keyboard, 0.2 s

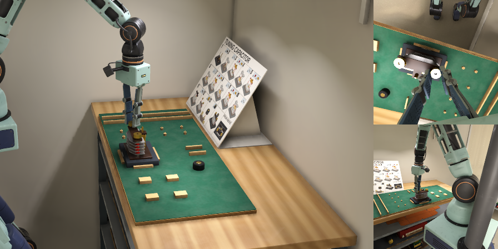R -144 729 1794, -1 100 0, -72 -1 69, 22. Base. Camera 851, 1 38 92, 100 -3 0

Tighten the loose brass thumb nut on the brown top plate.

> s1 e22 x5
